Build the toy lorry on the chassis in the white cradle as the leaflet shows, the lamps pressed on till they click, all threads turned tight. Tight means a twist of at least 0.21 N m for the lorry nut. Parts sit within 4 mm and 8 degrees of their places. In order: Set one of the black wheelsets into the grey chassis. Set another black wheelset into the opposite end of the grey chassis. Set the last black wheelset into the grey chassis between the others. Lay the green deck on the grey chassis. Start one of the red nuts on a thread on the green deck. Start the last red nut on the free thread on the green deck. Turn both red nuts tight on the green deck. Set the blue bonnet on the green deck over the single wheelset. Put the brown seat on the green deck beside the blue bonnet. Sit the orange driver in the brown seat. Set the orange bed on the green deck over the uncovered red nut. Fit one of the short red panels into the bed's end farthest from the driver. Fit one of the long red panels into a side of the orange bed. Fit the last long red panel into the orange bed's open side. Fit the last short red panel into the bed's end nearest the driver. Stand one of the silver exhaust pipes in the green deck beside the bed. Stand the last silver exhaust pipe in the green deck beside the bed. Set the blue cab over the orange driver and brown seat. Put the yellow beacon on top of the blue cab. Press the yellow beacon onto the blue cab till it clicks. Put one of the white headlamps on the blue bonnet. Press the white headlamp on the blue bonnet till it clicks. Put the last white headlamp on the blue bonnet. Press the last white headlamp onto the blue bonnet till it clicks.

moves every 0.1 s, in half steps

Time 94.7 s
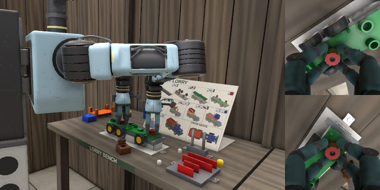C510 R516575475500600500505500400013t518485631i519515631m481515631r481485631e533501403 L482576506500600500538500407014t518515631i519485631m481485631r481515631e429516560

R498498498500348500500e500498500 L498498498500348500500
R498498498500348500500 L498500500502348500500
R498498500500348500500 L498500498502348500500
R498500498500350500500 L500500498500350500500
R498500498500350500500 L498500498500350500500
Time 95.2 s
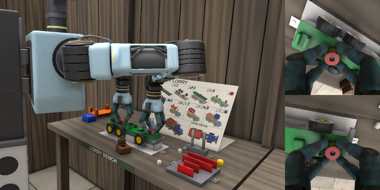C510 R516575475500600500590500456013t518485631i519515631m481515631r481485631e533501403 L482576506500600500599500488014t518515631i519485631m481485631r481515631e428519560

R500500498500350500500 L498500500500350500500
R500498500500350500500e500500500 L498498498500350500500
R500498500500350500500 L500498498500350500500
R498498500500348500500 L498500498500348500500e500510498
R498500498500348500500 L498500498500348500500
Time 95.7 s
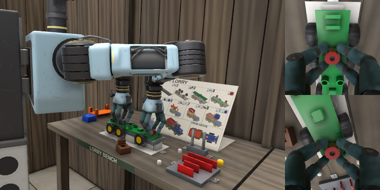C510 R516575475500600500582500557013t518485631i519515631m481515631r481485631e533501403 L482576506500600500559500581014t518515631i519485631m481485631r481515631e427522559

R498500498500348500500 L498500498500348502500
R498500498498350500500e500498502 L498498498500350502500
R498498498498374500500 L500498500500374500500
R498498500498420500500 L500498500500420500500
L498500500
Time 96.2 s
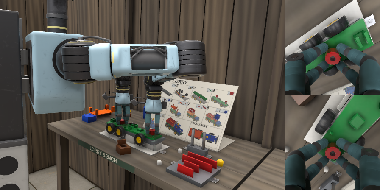C510 R516575475500600500503500600013t518485631i519515631m481515631r481485631e533501403 L482576506500600500470500595014t518515631i519485631m481485631r481515631e427525558

hold
hold
hold
R500500498502514500500t500505500i500496500m500495500r500505500 L498498498500514500500t500494500i500506500m500506500r500496500
R500500498502536500500 L500498498500536500500
